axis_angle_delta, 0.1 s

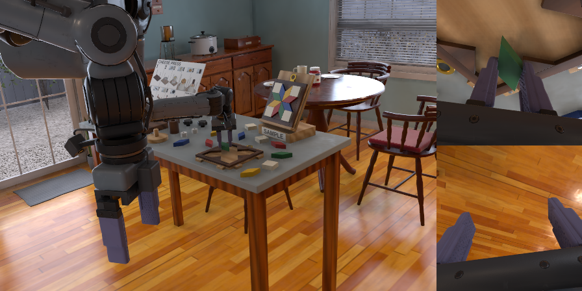R 356 -448 280, 0 0 -100, 0 100 0, 94. L 197 594 45, -6 22 -97, -96 -27 0, 30. Base. Camera 646 -936 607, -28 90 -34, 96 28 -7

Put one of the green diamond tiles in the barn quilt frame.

right position: 0.0 0.0 0.0
left position: 0.0 0.0 -0.8; rotation: 0.75 -0.65 0.10 0.1; gripper: 0.0
